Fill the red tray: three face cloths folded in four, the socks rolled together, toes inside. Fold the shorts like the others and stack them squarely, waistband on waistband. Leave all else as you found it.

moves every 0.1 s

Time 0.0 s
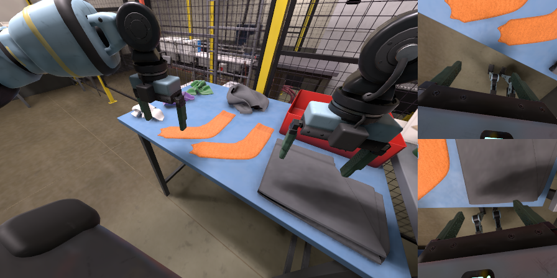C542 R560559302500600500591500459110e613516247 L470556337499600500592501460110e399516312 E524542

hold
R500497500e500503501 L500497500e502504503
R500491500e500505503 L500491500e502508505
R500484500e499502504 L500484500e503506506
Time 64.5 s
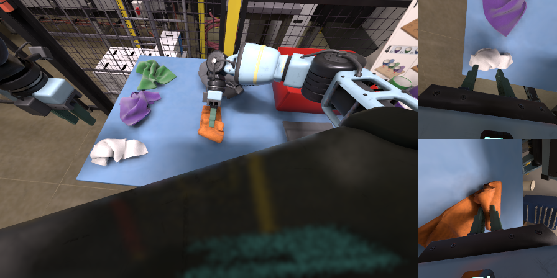C563 R506614328489572432489431429019e576556326 L415580309500600500600500491041e372528245 E483563

R501498502
R500498503
R500497505
R501495508
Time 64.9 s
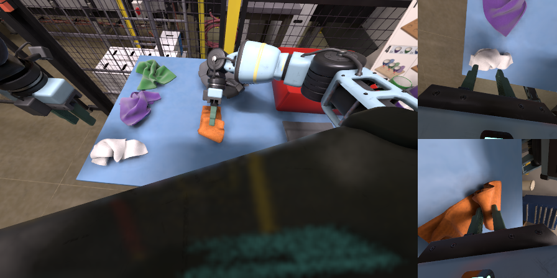C563 R507613330489572432489431429020e576555326 L415580309500600500600500491041e372528245 E483563

R502493510
R502493510500500500503
R501494509
R501494509
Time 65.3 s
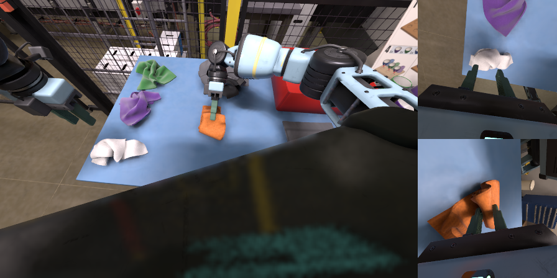C563 R507610334489572432489431429023e574554327 L415580309500600500600500491041e372528245 E483563

R500492504506500499500
R500491499512500498505
R500490497514500498500
R500490497514500498500
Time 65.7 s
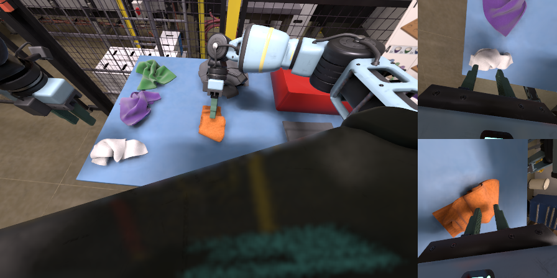C563 R507606334491583445487444418028e578549327 L415580309500600500600500491041e372529245 E483563

R500491497514500497500
R500491497514500497506
R499494495515500498500
R499498491515500498504e507485500
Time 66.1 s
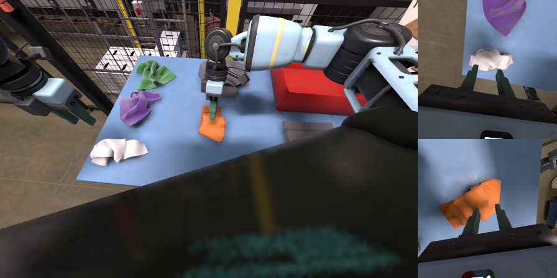C563 R507603332494593465486464408038e582543327 L415580309500600500600500491041e372528245 E483563

R499500490514500498500
R498500490514500498504
R498500490515500498500
R499500490515500498504
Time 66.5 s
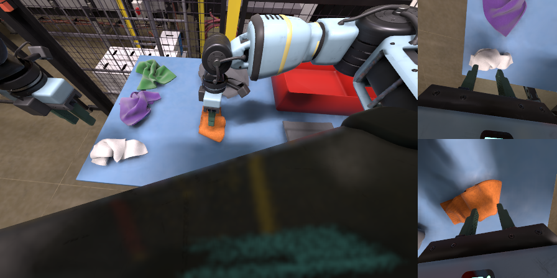C563 R506603327497599487485487402046e584537327 L415580309500600500600500491041e372528245 E483563

R499500490514500497500
R498500490514500497504
R498500491515500498500
R499500491514500498500
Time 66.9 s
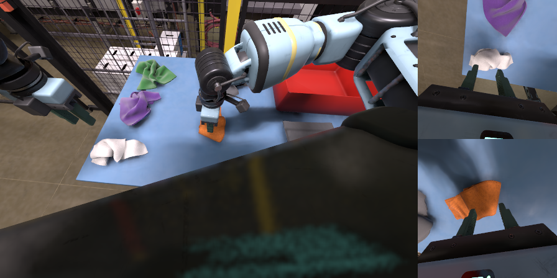C563 R505603323501600509485509402050e581534328 L415580309500600500600500491041e372528245 E483563

R500500494508500498500
hold
R500500500500500500500
hold
R500501503
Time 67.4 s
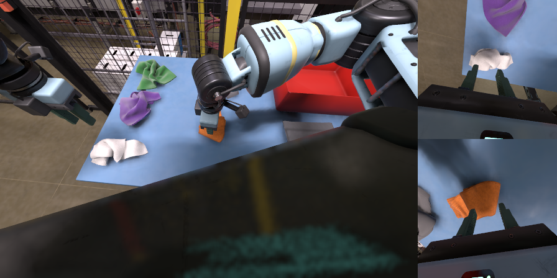C563 R505603322502599514485514402050e579533328 L415580309500600500600500491041e372528245 E483563

R499502517497499500500
R498503533495497500497
R497503540494497501500e501501500
R497503541494497501500
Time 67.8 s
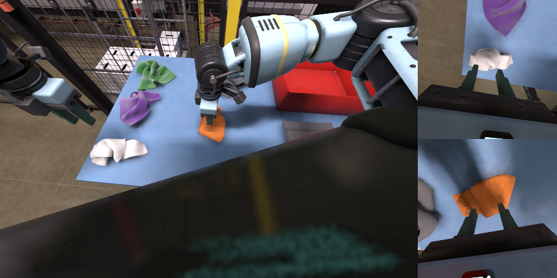C563 R505604334501600507488508401047e579534328 L415580309500600500600500491041e372528245 E483563

R497502541494497501500
R498504539495497501500
R499514530497498501500
R501523520
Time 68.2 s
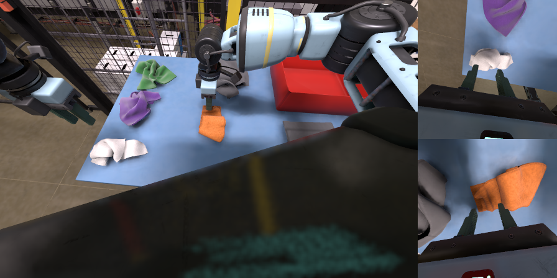C563 R504607350500600499491499400047e576537328 L415579309500600500600500491041e372528245 E483563

R501524510
R500520503
R500519500
R500517500
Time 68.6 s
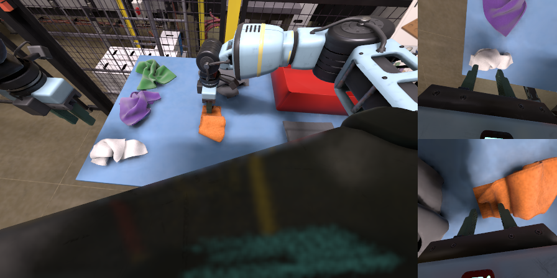C563 R504616353500600500492500400047e575542328 L415579309500600500600500491041e372528245 E483563

R500511500
R500503500
hold
R500501500500500500491
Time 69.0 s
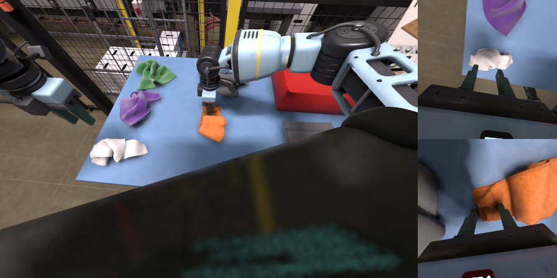C563 R504619353500600500492500400047e574544328 L415579309500600500600500491041e372528245 E483563

hold
hold
hold
R500501500501500500493
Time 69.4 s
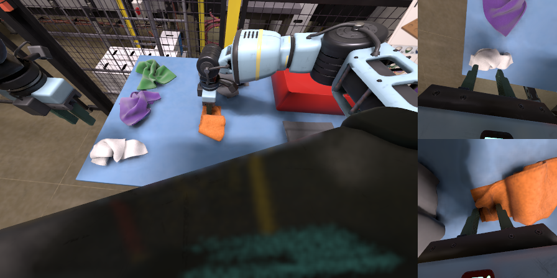C563 R504619353500600500492500400032e574544328 L415579309500600500600500491041e372528245 E483563

hold
R501501501500500500497
hold
R500501500500501500491
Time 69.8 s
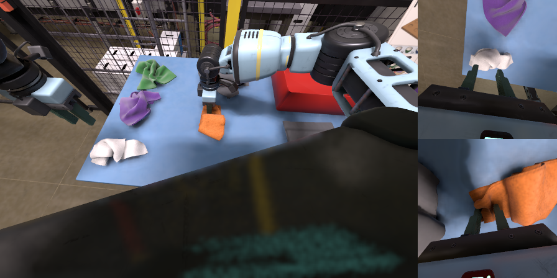C563 R504619353500600500492500400022e575544328 L415579309500600500600500491041e372528245 E483563

R500501500
R500501500500500500503
hold
R500501501500500500490
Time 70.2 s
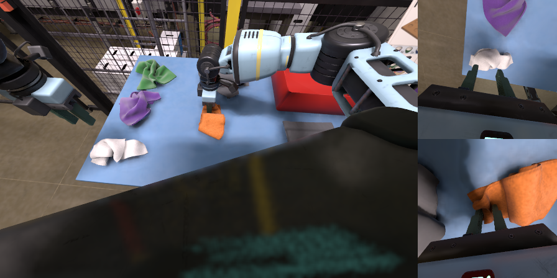C563 R504619353500600500491500400023e575544328 L415579309500600500600500491041e372528245 E483563

R500501500500500500490
hold
hold
R501501500500500500495
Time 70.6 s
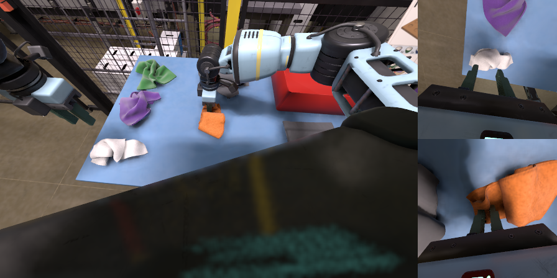C563 R504619353499600500491500400013e575544328 L415579309500600500600500491041e372528245 E483563

hold
R500501500500500499495
hold
hold
hold
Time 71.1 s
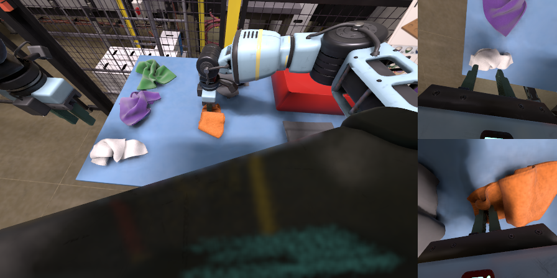C563 R504619353500600500491500400008e574544328 L415579309500600500600500491041e372528245 E483563

hold
hold
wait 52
R500499500501500500500
R500489500503499500500
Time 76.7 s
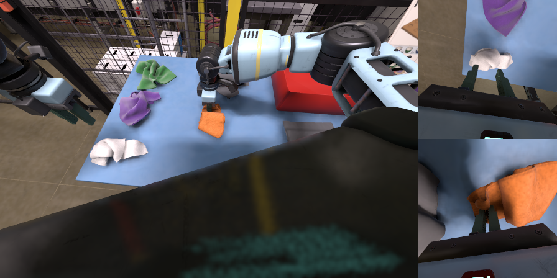C563 R504618352500600501492501400008e574543328 L415579309500600500600500491041e372528245 E483563

R501478499505497500500
R500473499506497500495e506480500
R500472498505497500500
R500472498505497500500
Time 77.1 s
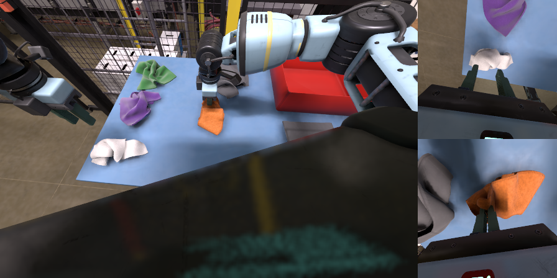C563 R504607352500600509496509400005e577536328 L415580309500600500600500491041e372528245 E483563

R500473499506498499500
R500472499506498499500
R500474498505497500500
R500485499
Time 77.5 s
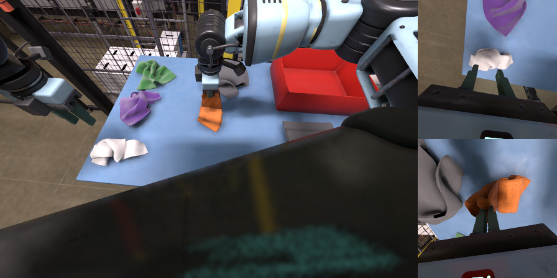C563 R504595352500598517500517402005e579530328 L415580309500600500600500491041e372528245 E483563

hold
hold
R500500500
hold
hold
